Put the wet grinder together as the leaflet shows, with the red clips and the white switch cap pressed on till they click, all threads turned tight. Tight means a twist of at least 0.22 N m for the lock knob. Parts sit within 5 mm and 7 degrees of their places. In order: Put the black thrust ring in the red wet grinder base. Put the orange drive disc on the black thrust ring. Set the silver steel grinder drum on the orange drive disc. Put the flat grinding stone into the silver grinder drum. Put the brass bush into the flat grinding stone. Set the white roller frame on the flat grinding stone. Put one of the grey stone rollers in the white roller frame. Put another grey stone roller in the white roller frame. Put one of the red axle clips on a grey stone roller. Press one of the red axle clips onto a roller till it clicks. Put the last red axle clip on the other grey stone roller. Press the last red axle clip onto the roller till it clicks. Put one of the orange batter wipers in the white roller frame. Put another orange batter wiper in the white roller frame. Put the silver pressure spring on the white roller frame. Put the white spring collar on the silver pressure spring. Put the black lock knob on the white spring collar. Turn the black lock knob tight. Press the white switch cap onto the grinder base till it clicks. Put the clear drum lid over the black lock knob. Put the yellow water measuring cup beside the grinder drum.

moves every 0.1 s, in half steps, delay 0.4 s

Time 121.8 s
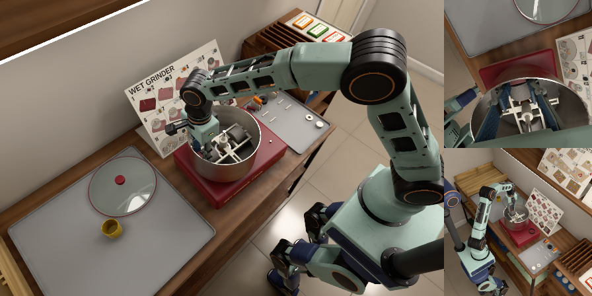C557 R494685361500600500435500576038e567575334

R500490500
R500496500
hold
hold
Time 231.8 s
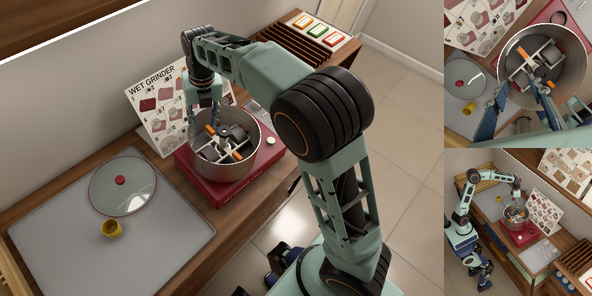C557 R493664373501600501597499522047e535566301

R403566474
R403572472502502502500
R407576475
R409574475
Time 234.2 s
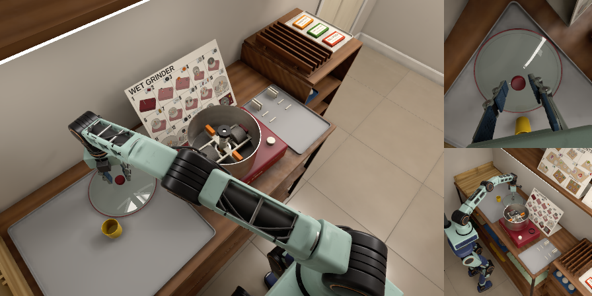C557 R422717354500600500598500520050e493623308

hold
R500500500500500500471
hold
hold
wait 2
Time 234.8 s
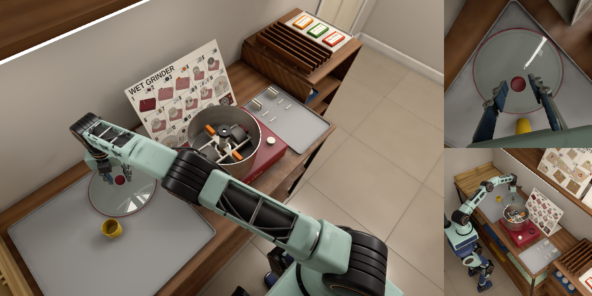C557 R422718354500600500598500520050e493624308

hold
hold
hold
R500486500
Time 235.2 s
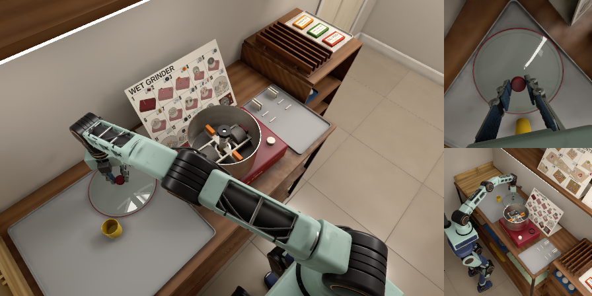C557 R422718354500600500598500520033e493624308

R502466500
R506434499
R515410496
R536396489e520406471
R557398484
R570402479
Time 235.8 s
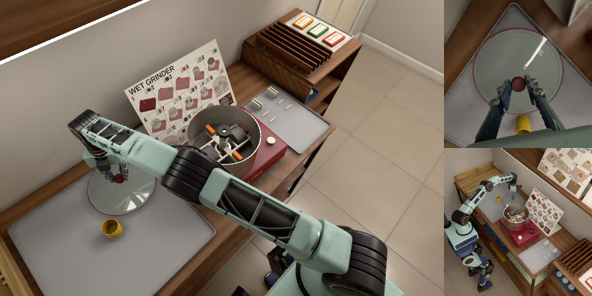C557 R422713354500600500598500520033e493622307

R575402480
R575406482
R573404486
R574406488
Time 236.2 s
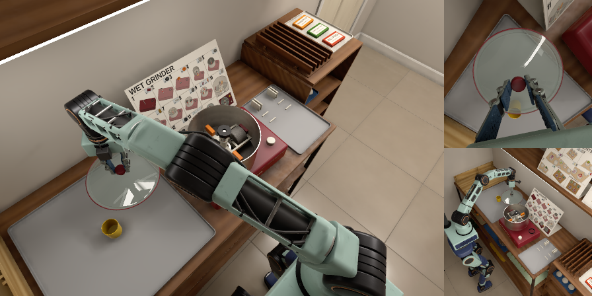C557 R431692351499600501598501520033e498602302

R580408489
R590422490
R600436494
R613456500
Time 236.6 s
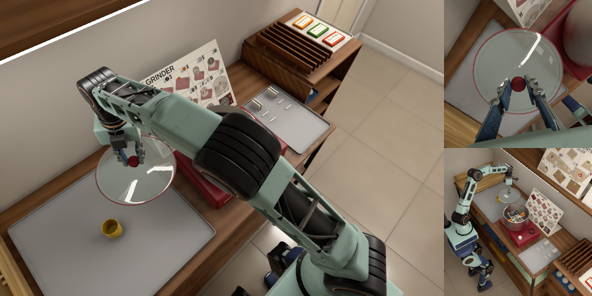C557 R447671348499600501598501520033e512581294

R618474506
R618488521
R614496534
R606500551498500498500
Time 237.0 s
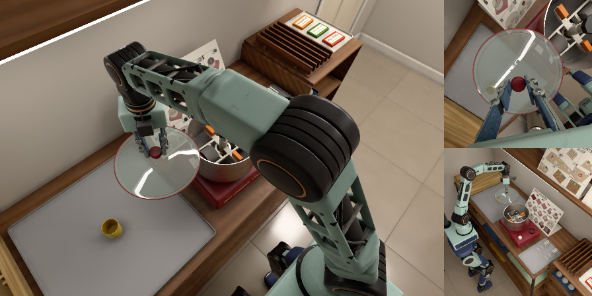C557 R467656346499600501598501520033e528566288

R599500568
R585500585
R566500592
R543502585
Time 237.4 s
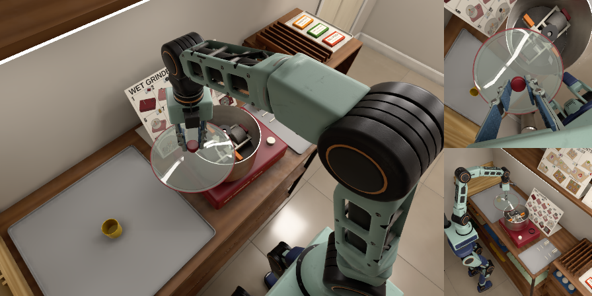C557 R492654351499600500598501520033e545558286

R528504573
R514514544
R505520521
R499514504
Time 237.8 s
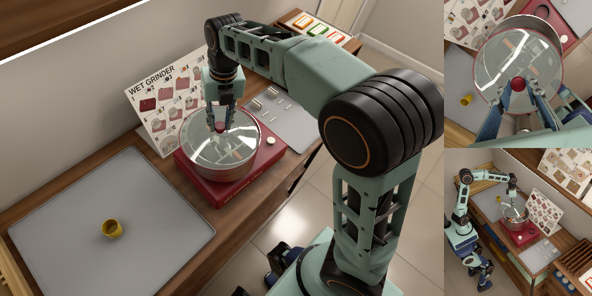C557 R509654369500600499598501520033e547559292

R500504500
hold
hold
R499508496e490504499
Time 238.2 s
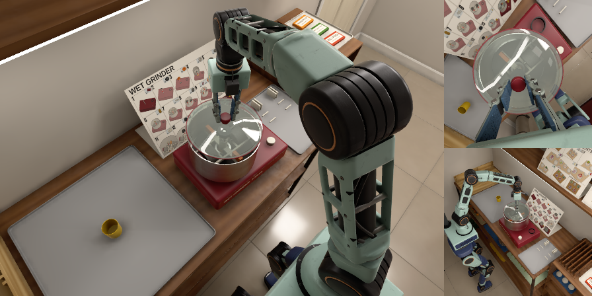C557 R512657377500600500598500520033e543562299

R499518494498500500500
R499522496
R502520500
R502516500
R500514498
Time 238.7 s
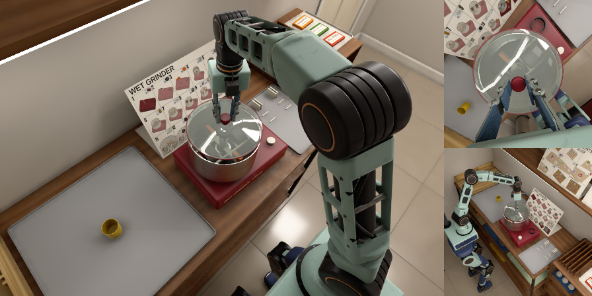C557 R512658377500600500598500520033e542562299

hold
hold
R500500500
hold
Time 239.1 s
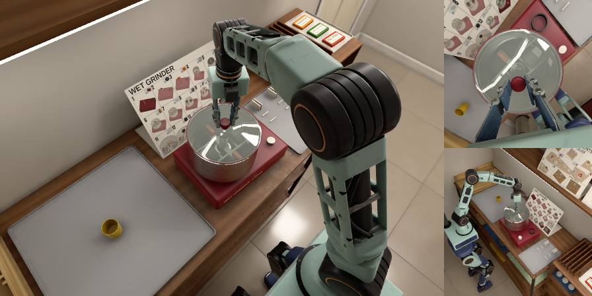C557 R512663377500600499598500520033e541563300

hold
hold
R500502500
R498502500
hold
hold
R500504500500500500513
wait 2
R500498500
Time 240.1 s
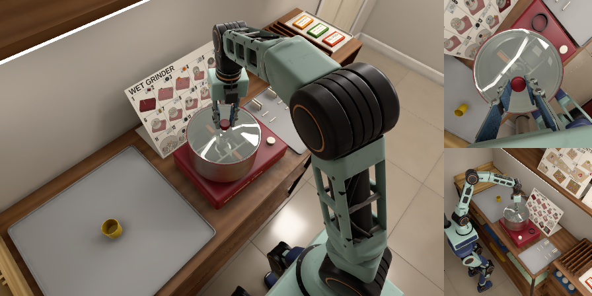C557 R512663377500600499598500520033e540563300

hold
hold
hold
R498486498
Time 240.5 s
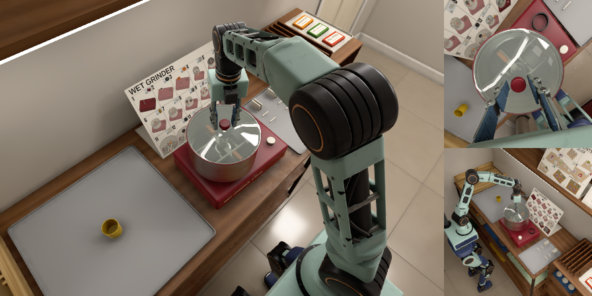C557 R512664377500600499598500520046e540563300

R495470495
R480460485
R461460472500500500505
R436478455
R416500440500500500507
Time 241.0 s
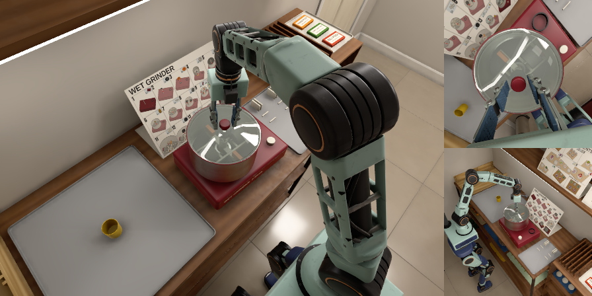C557 R512663376500600499598500520046e541563300

R406522434
R406536432500500500503
R410546435500502500500
R414552437
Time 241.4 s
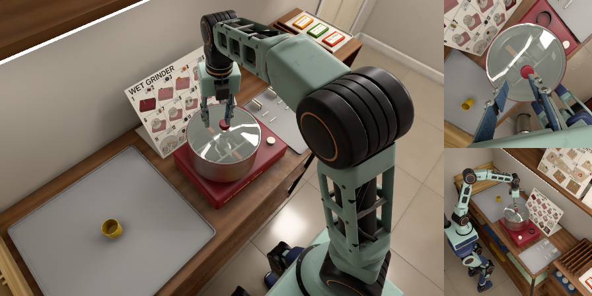C557 R504655371500600499598500520051e541562295

R414560437
R418562440500500500505
R416564440
R417564442502502502503
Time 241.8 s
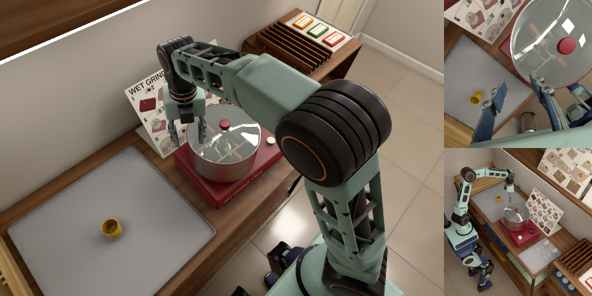C557 R484662356500600500598500519056e534563291

R418566440e442540480
R418564440500502502503e440544480
R418564440e442548482
R418566440
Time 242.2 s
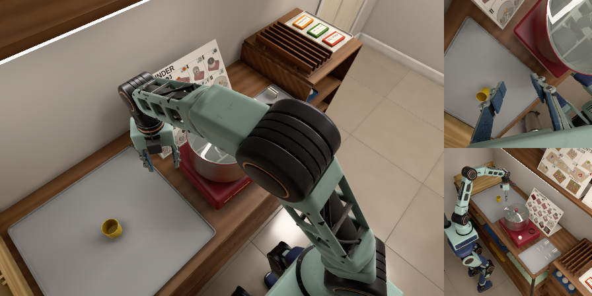C557 R465675343501600500598499519061e523570289

R418566440
R418564440
R423562445
R430556450
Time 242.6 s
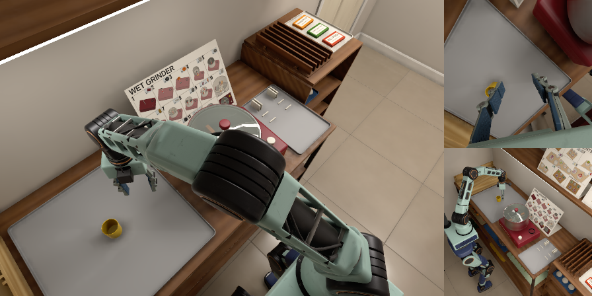C557 R447689330501600500598499517067e510579285

R448540465
R471522480
R487508492
hold
